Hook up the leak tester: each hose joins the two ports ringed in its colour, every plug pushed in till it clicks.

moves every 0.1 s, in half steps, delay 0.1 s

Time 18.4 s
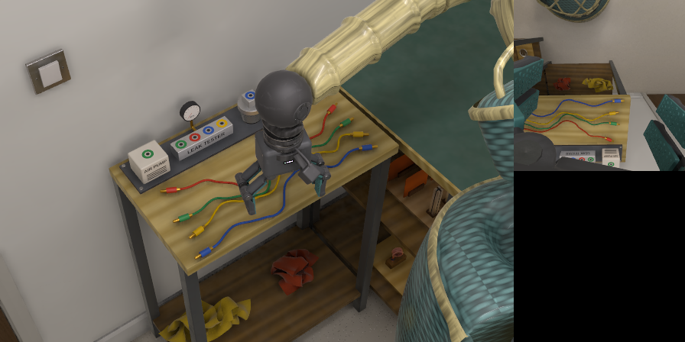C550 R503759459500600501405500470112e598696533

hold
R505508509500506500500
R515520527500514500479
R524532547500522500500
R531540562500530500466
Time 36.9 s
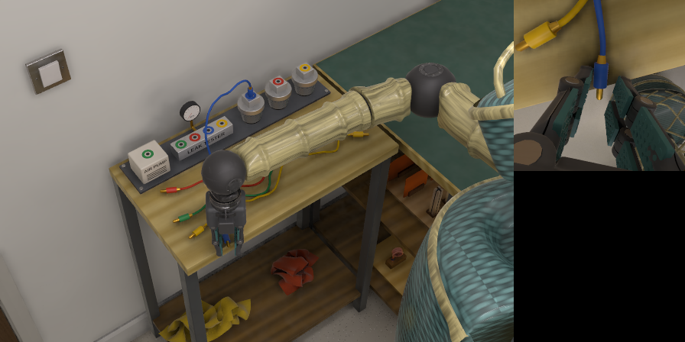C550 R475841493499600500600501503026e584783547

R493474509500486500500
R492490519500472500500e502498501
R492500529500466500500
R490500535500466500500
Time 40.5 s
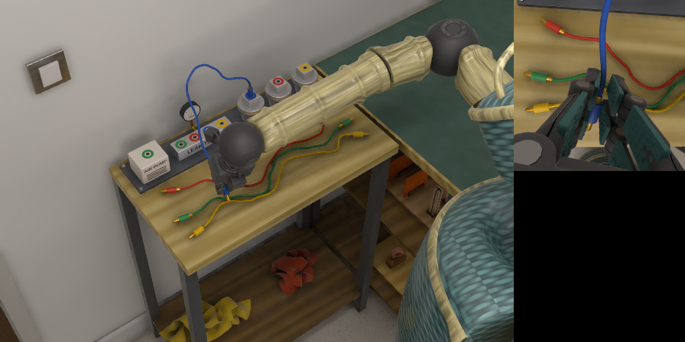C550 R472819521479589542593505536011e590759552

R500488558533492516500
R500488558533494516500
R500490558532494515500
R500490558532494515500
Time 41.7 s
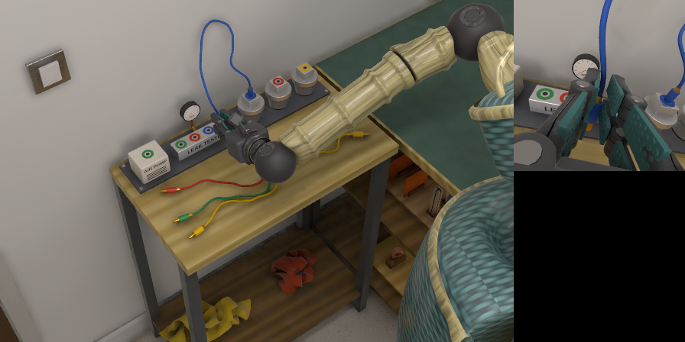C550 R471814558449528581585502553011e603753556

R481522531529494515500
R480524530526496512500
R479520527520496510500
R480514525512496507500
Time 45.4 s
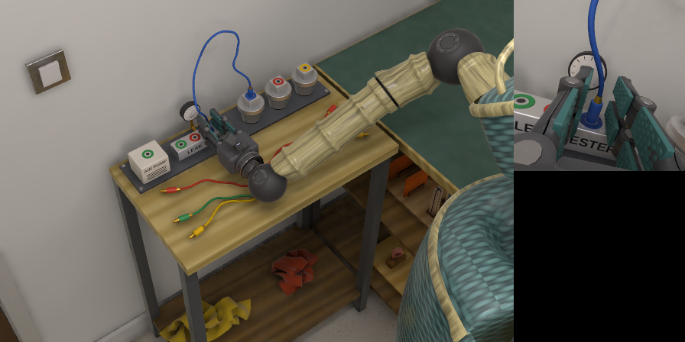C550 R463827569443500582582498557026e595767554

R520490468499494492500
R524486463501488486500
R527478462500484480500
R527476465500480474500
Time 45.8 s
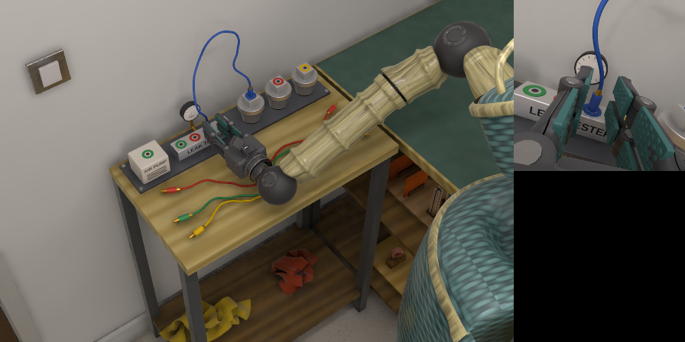C550 R467825563439503579579493561026e599762555

R528478471499478472500
R530480480499476472500
R532486495499476472500
R538492509499476472500e548416497
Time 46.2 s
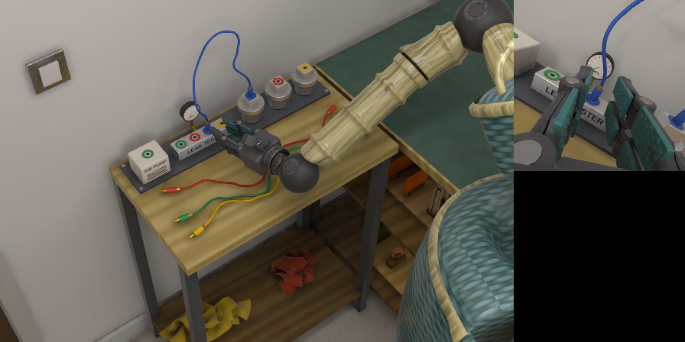C550 R473820557429517569565478573026e607746557

R541496519499476472500
R543498526498476470500
R545500527498476470500
R546498528499476472500
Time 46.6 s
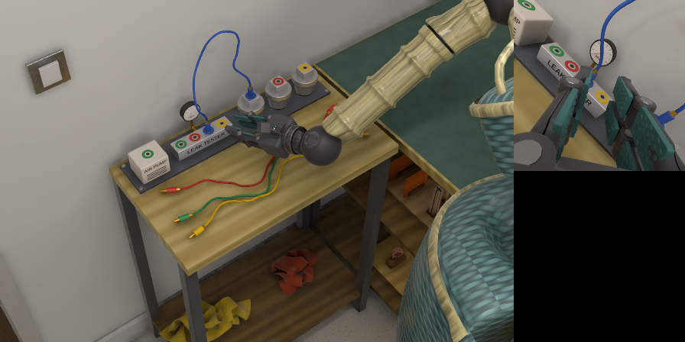C550 R482819560424533555545466583026e618729556

R545500530499478472500
R544500529498478470500
R542500527498476470500
R543500526499476472500
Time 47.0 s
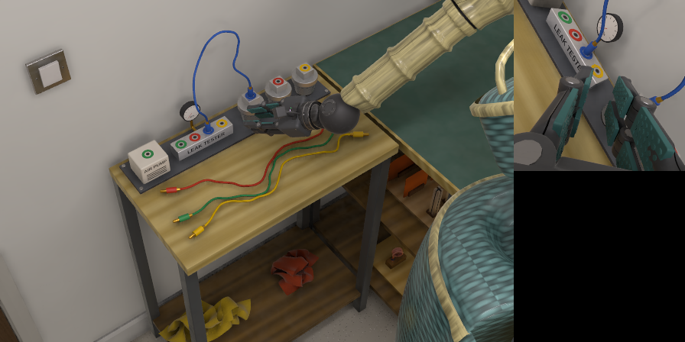C550 R491819566423547544525460588026e626713552

R545500527499478472500
R544500529499478469500
R543500526499478469500
R543500526499478472500
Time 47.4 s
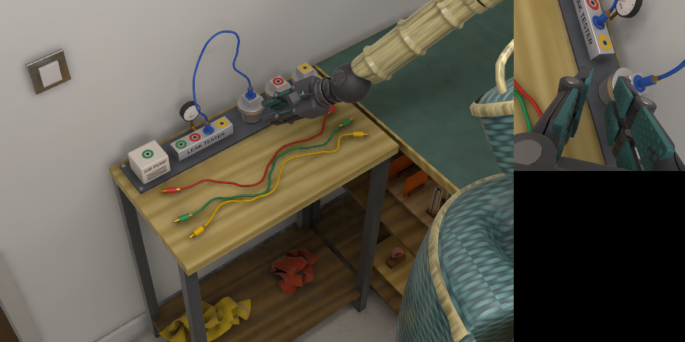C550 R502820573430566528497458591026e626697543

R545500527499476472500
R545502530499476472500
R545502527500478470500
R543502526500478470500
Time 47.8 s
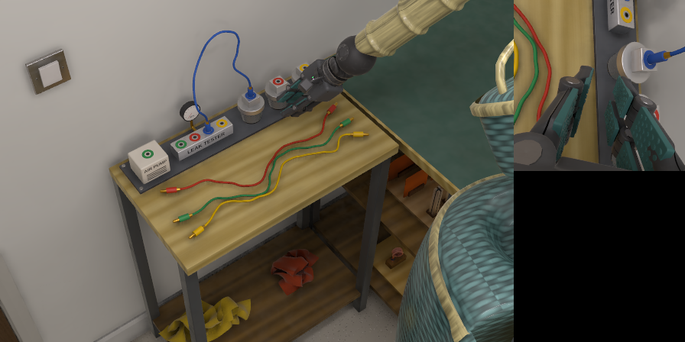C550 R511820579442579517472461588026e619686535

R543500526500478470500
R545504527499476469500e460488477
R543506526499476472500e462498483
R540512523499478472500e455502486
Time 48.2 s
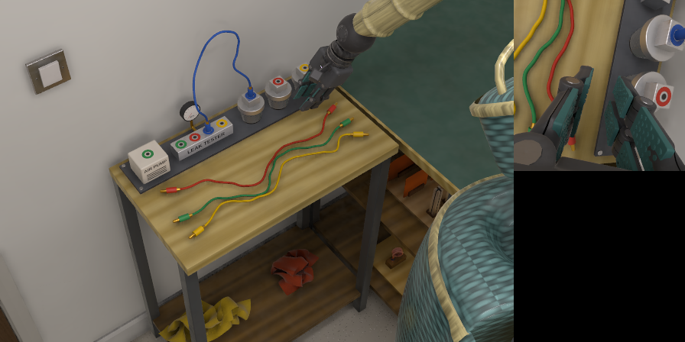C550 R521820584458591508450470581026e611681528

R535520520500478470500e449510488
R529526518500476470500
R526534515500476470500
R523536513499478472500
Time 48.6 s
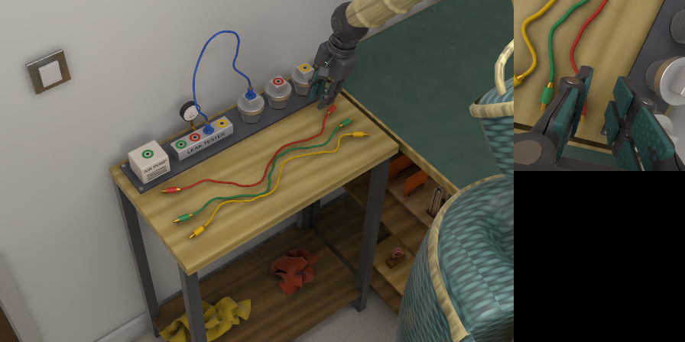C550 R529824589478598502432483571026e601683526

R518538509501480476500
R517538508500484480500
R512532504500490487500
R506524502501494493500
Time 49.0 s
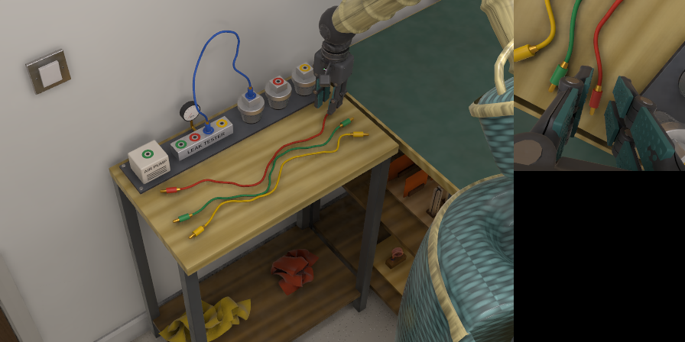C550 R534832591496600500420497560026e590690526

R504514501501496496500
hold
hold
hold
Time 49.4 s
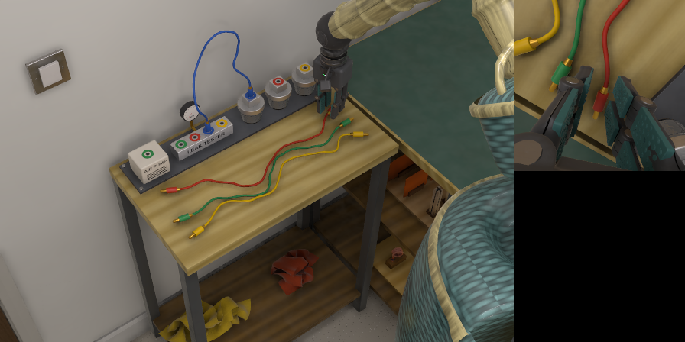C550 R535835592500600500418500557026e588692526

R492504501500502500500
R488510503
R490520503
R497524500
R500518500
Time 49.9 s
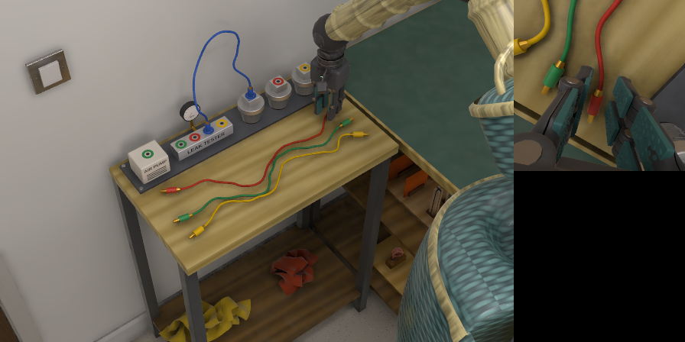C550 R533838592500600500419500558026e586694527

R498510499
R498506499
hold
hold
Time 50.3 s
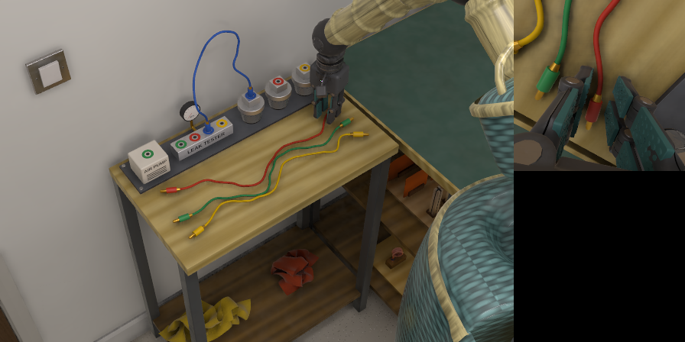C550 R533840593500600500419500558026e585696528

hold
R501504498500500500474
hold
hold
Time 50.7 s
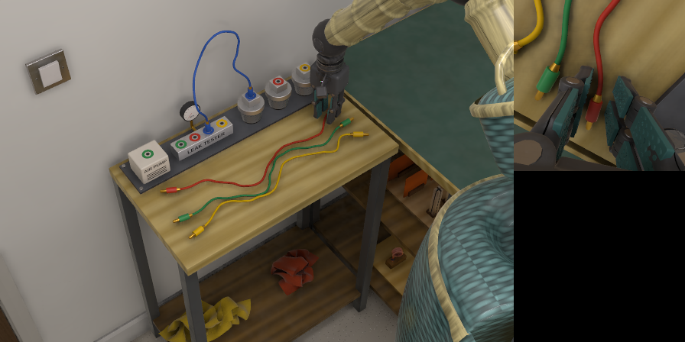C550 R533840593500600501419499558025e585696528

R500502500
hold
hold
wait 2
R500488500499502502500
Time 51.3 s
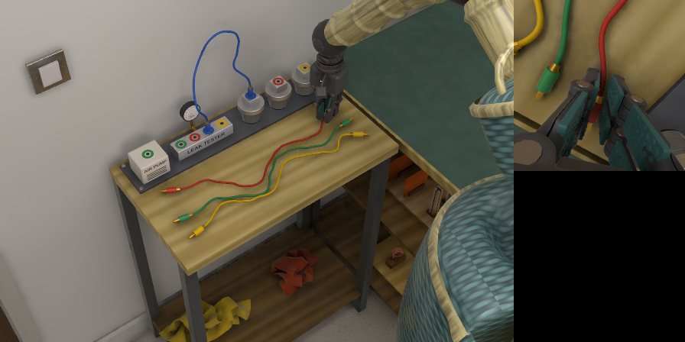C550 R533840592500600501419500558011e585696528

R498474499499504504500
R498460499501508508500
R496456499500512513500
R493458499500516520500
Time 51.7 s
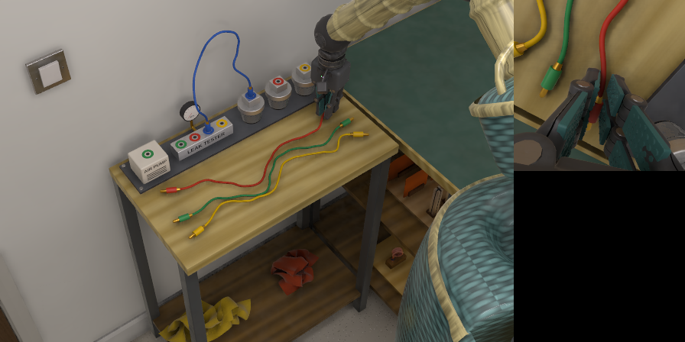C550 R533837592498600500420498560011e588692527

R493464499499520527500e569476508
R491464498500522530500e578478510
R492464497500524530500e579480513
R490464497500524530500e577478514
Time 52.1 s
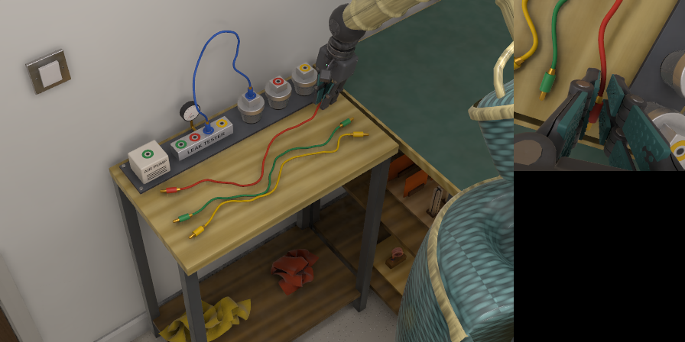C550 R531827592479598502432484571011e601687528

R488470496500524530500e576486516
R485470496501524531500e575492518
R482472494502524530500e575498518
R479472491501524528500e572506521
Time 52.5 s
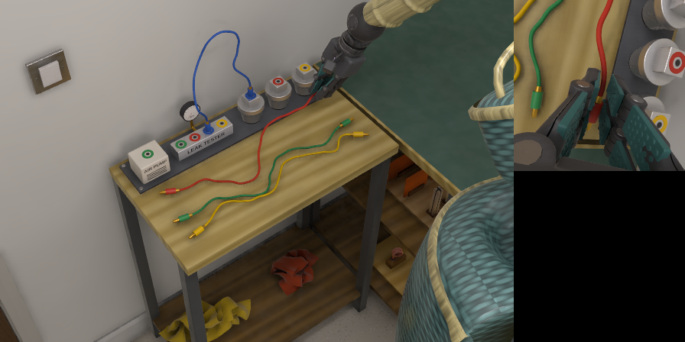C550 R529820592459591508451470582011e616683530

R478476493500524530500e573512524
R478476493501524531500
R479476491501524531500
R479476491501524531500
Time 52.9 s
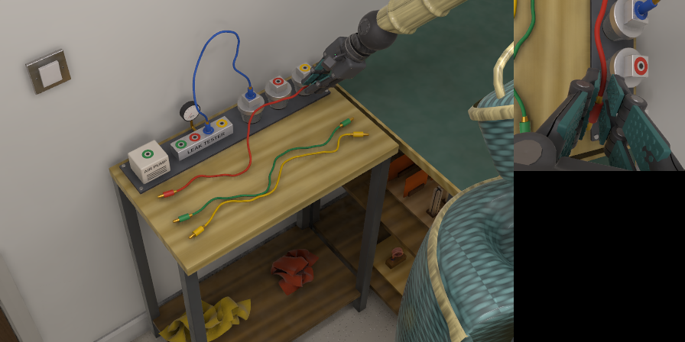C550 R524814590442579518475461589011e631685535

R476478492500522530500
R478478493500522530500
R479478491501524531500
R480476490501524531500
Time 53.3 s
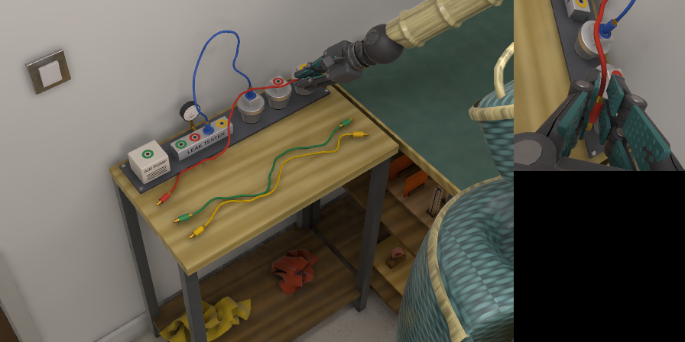C550 R520809588430565530500458591011e646694542

R479476491502524530500
R478480493502524530500e545580537
R479484494501522531500e536586535
R482488501501522531500e530596536
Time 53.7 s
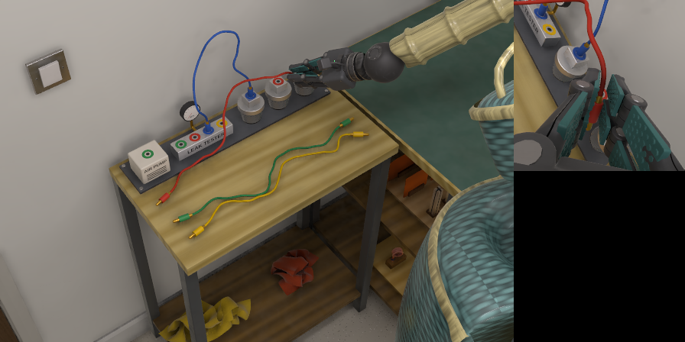C550 R516804586424549544526460588011e658709550

R485496506501524531500e523602536
R486504512501524531500e510604533
R488510516501524531500
R488512516502524530500
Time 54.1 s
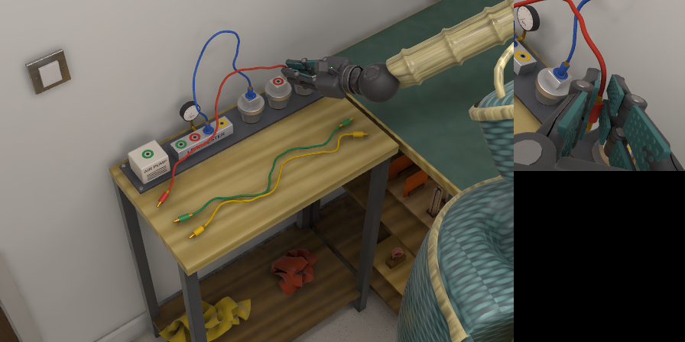C550 R513803588424531558549469581011e662728557

R488514516504524531500
R488514516501524531500
R488516516501524531500
R487514517504522528500
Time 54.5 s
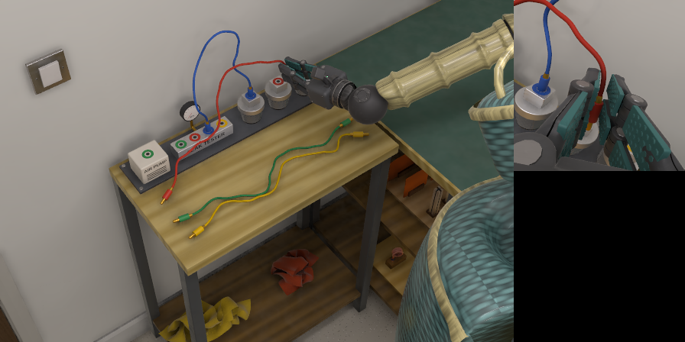C550 R511806592431514571569482570012e660748561

R485514519503520525500
R482514519501514518500
R481510521500510513500
R484508521499506507500
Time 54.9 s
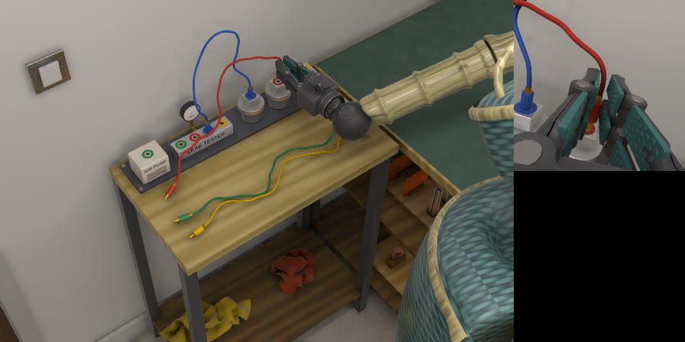C550 R508809596441502580580495559012e653762563

R488506516
R493502509
hold
hold
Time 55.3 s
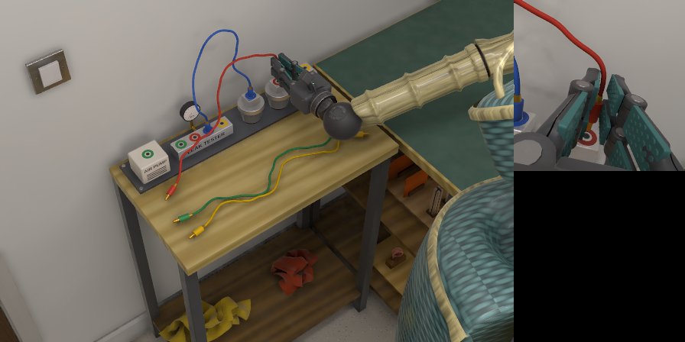C550 R505810600443500582582498557012e650765563

hold
R501506498
R501510498
R500510500502500501500
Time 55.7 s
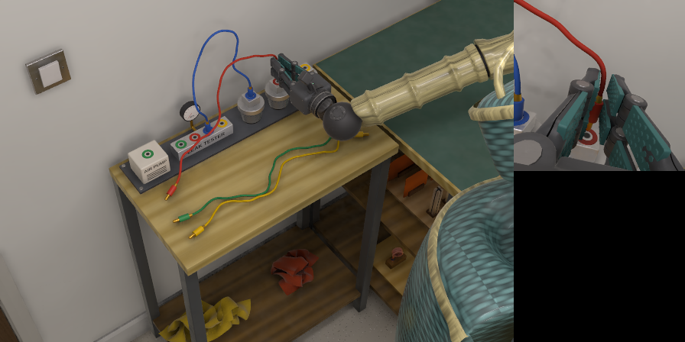C550 R506811600443500582582498557012e650765563

R500508500
R500508500
R500508500
R500510500
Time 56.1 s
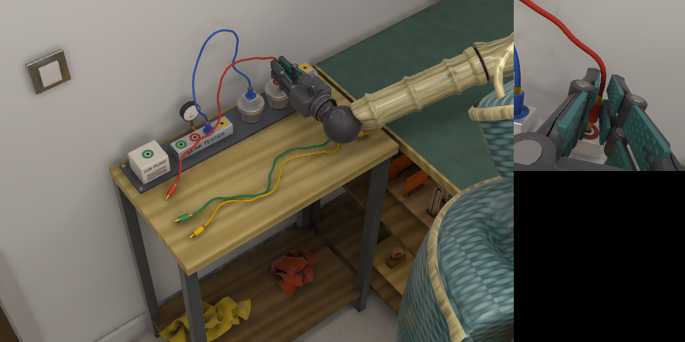C550 R506813600443499582582498557012e649767563

R500514500
R498520499
R498528499
R498538499
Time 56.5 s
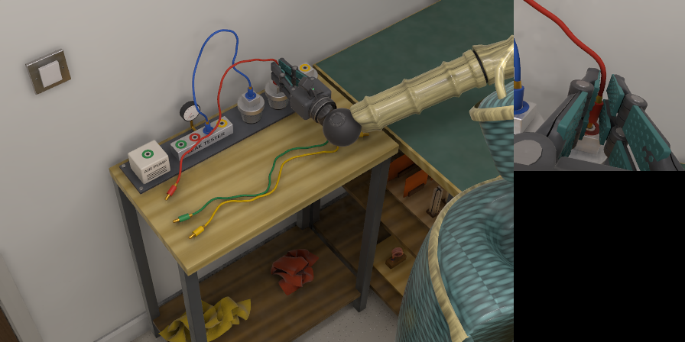C550 R506814600443498582582497557012e649769563

R498540499
R498540499
R497536500
R497520500
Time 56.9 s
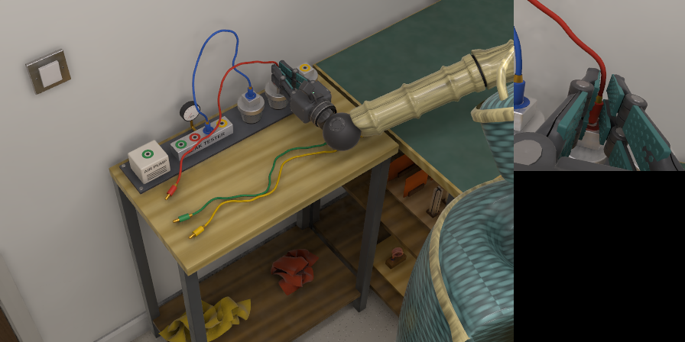C550 R506816600443495582582497557012e648771563

R497496500
R498494499
hold
hold
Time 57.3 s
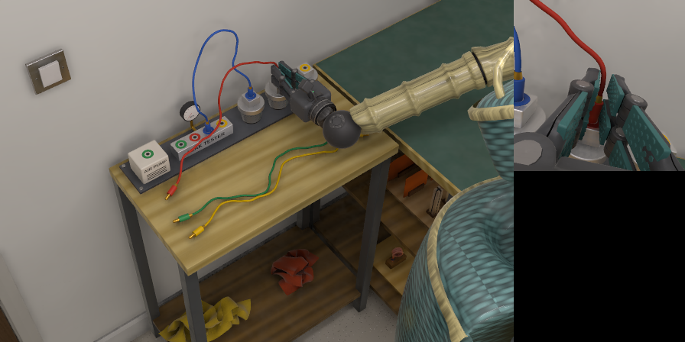C550 R506816600443499582582498557012e649770563

R498496499500500500514
R500500497
R501500496
R503502492
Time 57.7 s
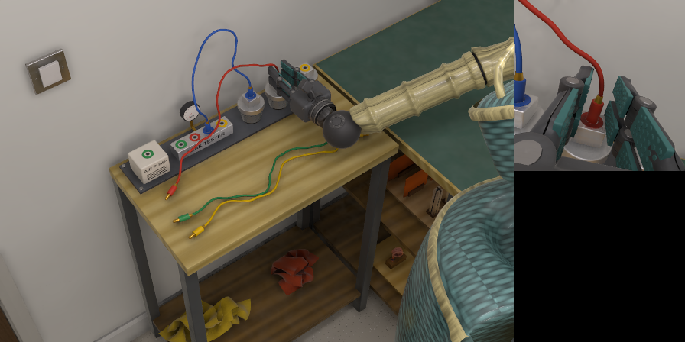C550 R506816600443499582582498557025e649770563

R511498486497500500500
R518494476494500501500e516488499
R526486467490502503500
R529480459485504503500
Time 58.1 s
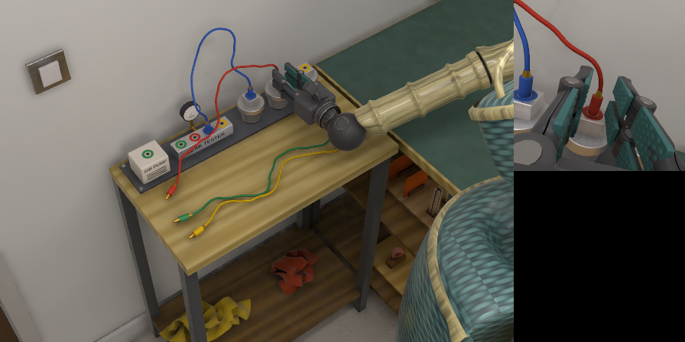C550 R509815596443501582582500557026e651769563

R526476454475504503500
R518472453468504505500
R498478453466506504500
R479488456465508503500
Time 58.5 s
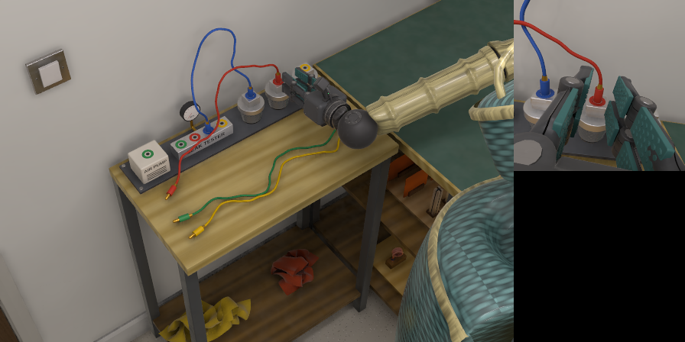C550 R514811587445513582583512554026e657765563

R456498458463508502500
R443504459463508499500
R438506459464508497500
R435506460464510497500
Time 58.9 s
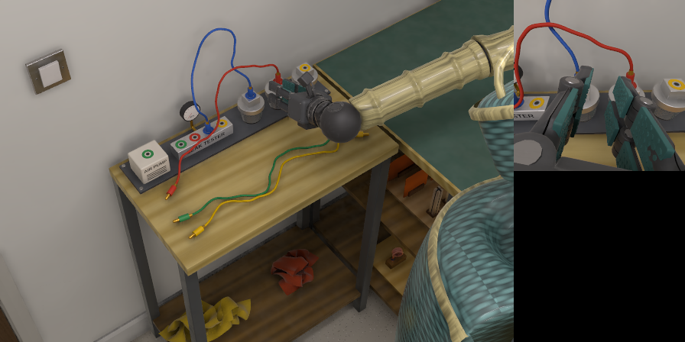C550 R504810577450537578586528542026e648763563

R435508460465510496500
R435508460466512494500
R437508461466512494500
R438508459466512494500
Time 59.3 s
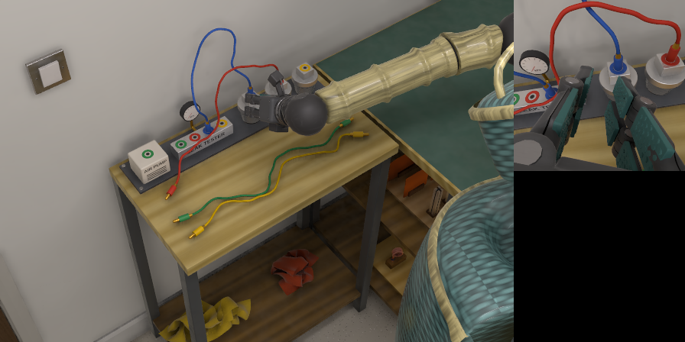C550 R490812568458558569590534526026e631763563

R438508459468514493500
R437508461469516491500
R435508460469516491500
R436508458469518491500
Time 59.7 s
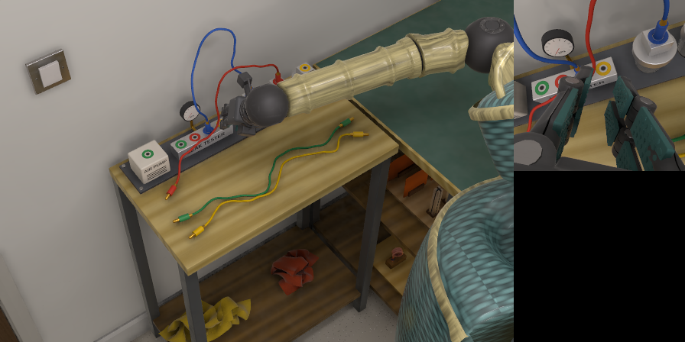C550 R476814559469576557594533508026e612764559

R438510457470520490500
R438510459473520489500
R438510459473520489500
R441510459475522490500e412524457
